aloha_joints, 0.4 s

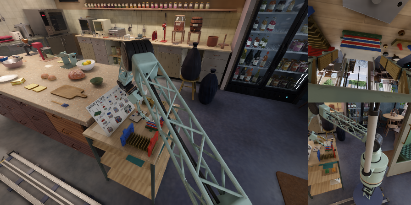R joints -9 64 70 152 -83 -28, 838 -34 951, -44 -54 -71, 77 -64 0, 166. Torso joints 222. Base. Head -16 37. Camera 64 185 1666, 77 -23 -60, -28 -96 0
[-0.155, 1.123, 1.230, 2.649, -1.441, -0.493, 0.95, 0.222, 0.000, 0.000, 0.000, -0.286, 0.643]

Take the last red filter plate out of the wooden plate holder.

[-0.167, 1.058, 1.246, 2.661, -1.493, -0.514, 1.00, 0.222, 0.000, 0.000, 0.000, -0.284, 0.643]
